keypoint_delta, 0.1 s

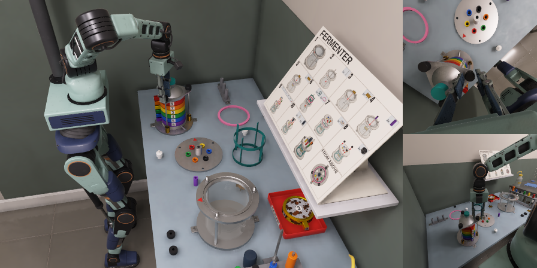R -150 857 1199, 0 100 0, -36 0 -93, 35. Base. Camera 1065, 0 67 75, 100 0 0

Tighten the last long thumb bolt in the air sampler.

R501501501482500468515500531 B500500500
